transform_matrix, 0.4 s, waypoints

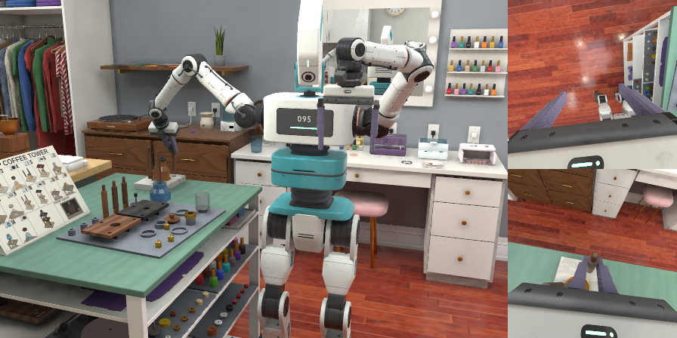R -201 -707 158, -57 -2 -82, -3 100 0, 21. L 497 195 375, 0 0 -100, 0 -100 0, 128. Base. Camera 1813 364 654, -92 -30 -25, -31 95 0
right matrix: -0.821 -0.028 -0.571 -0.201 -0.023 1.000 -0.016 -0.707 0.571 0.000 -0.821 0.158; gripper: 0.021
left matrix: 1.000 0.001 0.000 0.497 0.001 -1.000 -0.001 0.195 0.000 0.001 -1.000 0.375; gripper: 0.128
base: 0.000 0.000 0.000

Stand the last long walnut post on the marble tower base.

right matrix: -0.791 -0.027 -0.612 -0.198 -0.015 1.000 -0.026 -0.707 0.612 -0.011 -0.791 0.147; gripper: 0.015
